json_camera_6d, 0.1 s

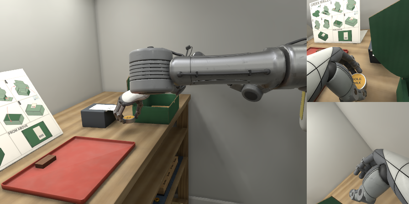R 24 -189 1411, -79 42 -44, -55 -20 81, 37, tips 14 25 134, 25 77 135, 6 78 135, -11 78 131. L -99 57 1011, -10 82 57, 94 -10 32, 41, tips 14 -21 134, 25 -76 135, 6 -82 136, -11 -75 132. Base. Camera 1226, -4 -96 -26
{"right": {"position": [0.024, -0.189, 1.411], "rotation": [-0.258, -0.884, -0.390, -0.551, -0.197, 0.811], "gripper": 0.037, "thumb": [0.014, 0.025, 0.134], "index": [0.025, 0.077, 0.135], "middle": [0.006, 0.078, 0.135], "ring": [-0.011, 0.078, 0.131]}, "left": {"position": [-0.099, 0.057, 1.011], "rotation": [-0.322, -0.567, 0.758, 0.941, -0.104, 0.322], "gripper": 0.041, "thumb": [0.014, -0.021, 0.134], "index": [0.025, -0.076, 0.135], "middle": [0.006, -0.082, 0.136], "ring": [-0.011, -0.075, 0.132]}, "base": [0.000, 0.000, 0.000]}

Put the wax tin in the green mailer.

{"right": {"position": [0.023, -0.188, 1.411], "rotation": [-0.258, -0.884, -0.390, -0.550, -0.197, 0.812], "gripper": 0.036, "thumb": [0.014, 0.025, 0.134], "index": [0.025, 0.077, 0.135], "middle": [0.006, 0.077, 0.135], "ring": [-0.011, 0.077, 0.131]}, "left": {"position": [-0.100, 0.056, 1.009], "rotation": [-0.323, -0.565, 0.760, 0.941, -0.107, 0.321], "gripper": 0.027, "thumb": [0.014, -0.035, 0.132], "index": [0.024, -0.072, 0.134], "middle": [0.006, -0.074, 0.134], "ring": [-0.011, -0.072, 0.131]}, "base": [0.000, 0.000, 0.000]}
